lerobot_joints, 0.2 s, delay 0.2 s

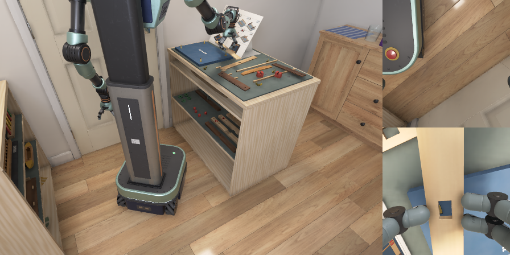R joints 37 21 55 18 -95 -131, 576 -415 886, -1 4 -100, -49 87 4, 29, tips 0 -24 131, 12 22 131, -12 22 131. L joints -32 4 66 0 -35 -89, 76 285 549, 0 6 -100, 3 100 6, 126, tips 0 75 145, 12 -74 147, -12 -74 147. Torso joints 798. Base. Camera -1048 -465 1480, 77 14 -62, 18 -98 0
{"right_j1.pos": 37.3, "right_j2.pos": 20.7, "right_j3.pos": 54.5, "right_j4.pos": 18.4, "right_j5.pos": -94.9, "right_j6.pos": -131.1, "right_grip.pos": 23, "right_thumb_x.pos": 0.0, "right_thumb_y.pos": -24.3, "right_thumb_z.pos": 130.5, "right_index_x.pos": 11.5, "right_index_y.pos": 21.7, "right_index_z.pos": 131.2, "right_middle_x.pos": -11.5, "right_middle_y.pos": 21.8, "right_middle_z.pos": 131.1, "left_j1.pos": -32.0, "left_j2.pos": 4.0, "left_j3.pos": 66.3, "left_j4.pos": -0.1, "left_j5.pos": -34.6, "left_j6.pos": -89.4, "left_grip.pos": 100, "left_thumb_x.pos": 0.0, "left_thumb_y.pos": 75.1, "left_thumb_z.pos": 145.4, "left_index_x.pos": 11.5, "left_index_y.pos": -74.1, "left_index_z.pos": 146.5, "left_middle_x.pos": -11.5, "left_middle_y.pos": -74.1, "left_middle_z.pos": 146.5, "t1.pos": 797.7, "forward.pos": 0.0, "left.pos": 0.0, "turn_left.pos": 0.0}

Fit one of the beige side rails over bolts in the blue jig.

{"right_j1.pos": 35.9, "right_j2.pos": 21.1, "right_j3.pos": 57.2, "right_j4.pos": 19.0, "right_j5.pos": -96.0, "right_j6.pos": -130.5, "right_grip.pos": 11, "right_thumb_x.pos": 0.0, "right_thumb_y.pos": -8.3, "right_thumb_z.pos": 121.5, "right_index_x.pos": 11.5, "right_index_y.pos": 8.7, "right_index_z.pos": 125.1, "right_middle_x.pos": -11.5, "right_middle_y.pos": 9.8, "right_middle_z.pos": 126.1, "left_j1.pos": -32.3, "left_j2.pos": 4.0, "left_j3.pos": 66.4, "left_j4.pos": 0.0, "left_j5.pos": -34.1, "left_j6.pos": -89.3, "left_grip.pos": 100, "left_thumb_x.pos": 0.0, "left_thumb_y.pos": 75.2, "left_thumb_z.pos": 145.4, "left_index_x.pos": 11.5, "left_index_y.pos": -74.1, "left_index_z.pos": 146.5, "left_middle_x.pos": -11.5, "left_middle_y.pos": -74.1, "left_middle_z.pos": 146.5, "t1.pos": 797.6, "forward.pos": 70.7, "left.pos": -12.3, "turn_left.pos": 9.5}
